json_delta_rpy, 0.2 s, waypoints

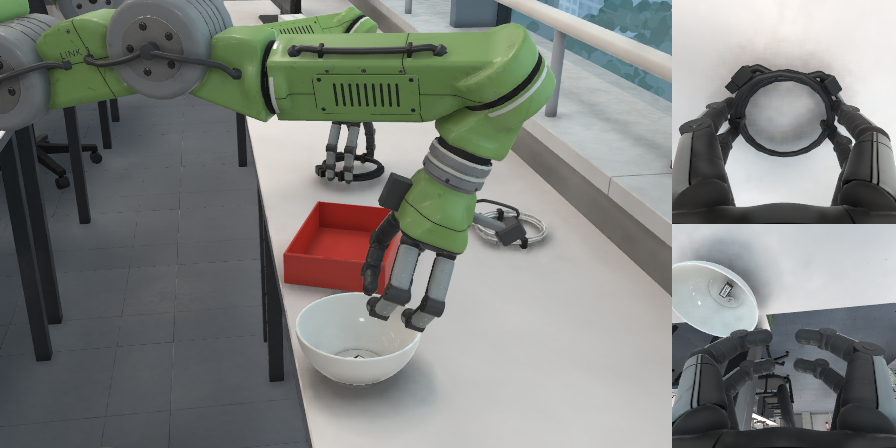R 525 -404 160, -37 3 -93, -8 -100 0, 21, tips 18 -19 130, 18 19 130, -18 18 130, -18 -18 130. L 630 359 29, 0 0 -100, 50 87 0, 104, tips 19 60 148, 18 -60 149, -18 -62 148, -18 62 148. Camera 366 -1066 565, 15 90 -42, 99 -16 1

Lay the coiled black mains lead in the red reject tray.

{"right": {"position": {"x": -0.4, "y": -0.2, "z": 0.0}, "rotation": {"roll": 0.1, "pitch": 0.0, "yaw": 0.0}, "thumb": {"thumb_x": 0.0, "thumb_y": 0.1, "thumb_z": 0.0}, "index": {"index_x": 0.0, "index_y": 0.1, "index_z": -0.1}, "middle": {"middle_x": 0.0, "middle_y": 0.3, "middle_z": 0.1}, "ring": {"ring_x": 0.0, "ring_y": 0.2, "ring_z": 0.3}}, "left": {"position": {"x": -1.5, "y": -8.5, "z": 39.8}, "rotation": {"roll": -0.1, "pitch": 0.1, "yaw": 0.2}, "grip": 0.71, "thumb": {"thumb_x": -1.0, "thumb_y": -25.5, "thumb_z": 0.5}, "index": {"index_x": 0.0, "index_y": 40.5, "index_z": -0.5}, "middle": {"middle_x": 0.0, "middle_y": 44.0, "middle_z": -1.0}, "ring": {"ring_x": 0.0, "ring_y": -43.5, "ring_z": -0.5}}}
